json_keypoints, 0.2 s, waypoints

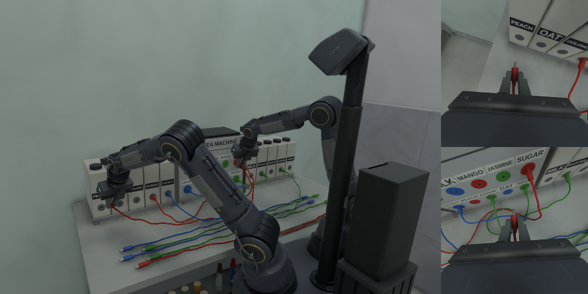R 533 -66 199, 49 -10 -87, -21 -98 0, 14. L 545 500 133, 49 11 -87, 23 -97 0, 14. Base. Camera -468 657 632, 82 -50 -27, -52 -86 3
{"right": {"points": [474.6, -53.8, 302.5, 537.0, -49.6, 198.6, 529.8, -83.1, 198.6]}, "left": {"points": [486.9, 486.6, 237.0, 549.1, 483.7, 133.0, 541.4, 516.6, 132.9]}, "base": [0.0, 0.0, 0.000]}

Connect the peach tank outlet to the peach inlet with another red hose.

{"right": {"points": [477.2, -15.3, 300.8, 537.8, -10.0, 196.9, 536.3, -29.9, 196.9]}, "left": {"points": [492.5, 504.6, 227.2, 553.5, 499.5, 123.5, 551.9, 519.4, 123.5]}}
